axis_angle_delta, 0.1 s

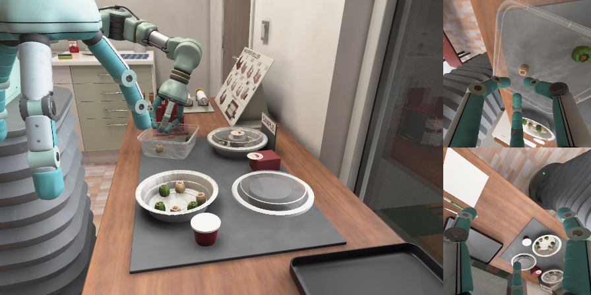R 270 -360 314, 0 0 -100, 0 100 0, 142, tips 0 -82 147, 71 41 147, -71 41 147. L 414 250 91, -41 -18 -89, 82 35 -45, 27, tips 0 21 147, 18 -11 146, -19 -11 147. Base. Camera 331 -656 425, 27 87 -41, 96 -29 2

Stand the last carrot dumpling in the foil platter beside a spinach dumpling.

right position: 0.0 0.0 0.0
left position: -0.5 -0.2 -3.2; gripper: 2.7; thumb: 0.0 0.0 0.0; index: 0.0 0.0 0.0; middle: -0.1 0.0 0.0
base: 0.0 0.0 0.0
